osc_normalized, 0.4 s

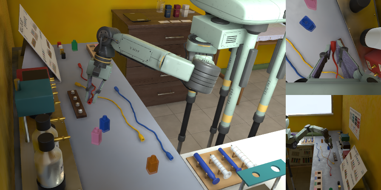R 720 1 90, 31 9 -95, 82 -53 22, 14. Base. Camera 985 868 674, -42 -74 -53, -89 44 9

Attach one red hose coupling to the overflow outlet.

[0.135, -0.259, 0.301, 0.200, -0.252, -0.718, 1.00, 0.000, 0.000, 0.000]
